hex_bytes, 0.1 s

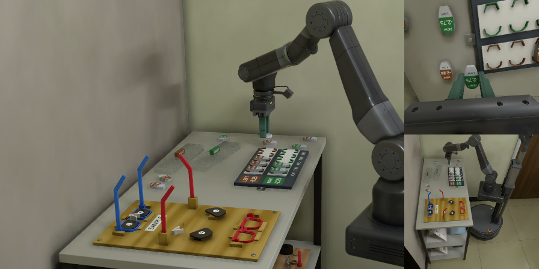R 184 660 2198, 0 100 0, -36 0 -93, 27. Base. Camera 720, -1 29 96, 100 4 0

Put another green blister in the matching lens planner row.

9058F77FC8077F67CCC9A800800800
